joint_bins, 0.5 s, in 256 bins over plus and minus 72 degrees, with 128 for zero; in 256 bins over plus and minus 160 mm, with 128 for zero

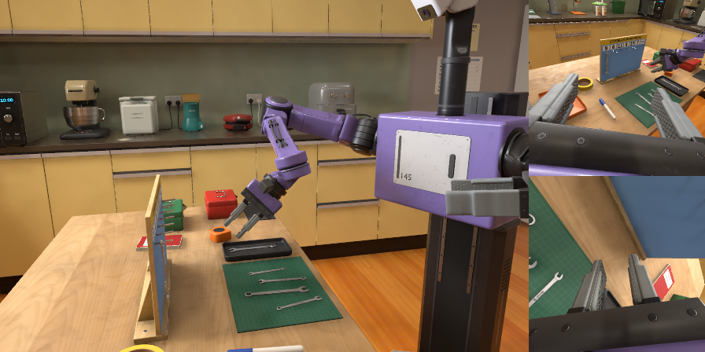R joints 115 50 57 122 23 91 4, 556 -237 871, 65 -28 -70, 49 -55 68, 31. L joints 152 88 35 104 3 -58 115, 525 291 1068, 44 -89 -14, -90 -43 -10, 94. Torso joints 635. Base. Camera 1012 544 1216, -56 -80 -23, -82 58 -2

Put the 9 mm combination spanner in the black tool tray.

133 85 126 90 158 117 39 83 128 128 128 128 128 128 128 255 128 128 128 128
